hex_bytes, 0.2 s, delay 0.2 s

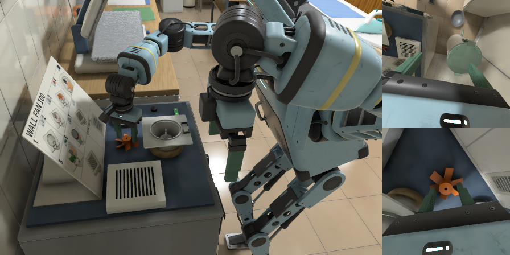R -196 735 857, 1 100 0, -94 1 35, 51. L 71 380 415, 0 100 0, 17 0 -99, 110. Base. Camera 1630, 3 62 78, 100 -4 0

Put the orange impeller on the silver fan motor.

7FF7FB8047F5806800E65800800800800800800000800800800
